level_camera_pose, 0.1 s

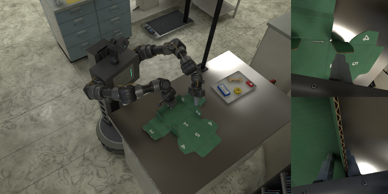R 167 1406 977, 12 98 18, -69 -5 72, 25. L 342 1322 939, 10 92 -38, 60 -36 -72, 0. Base. Camera 1423, -1 80 60, 100 1 0
R542852494512598518431495572025 L585831485510592462560464428000 B500500500

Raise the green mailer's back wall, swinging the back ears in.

R543855494511597519430494571025 L595832474514589456558457431000
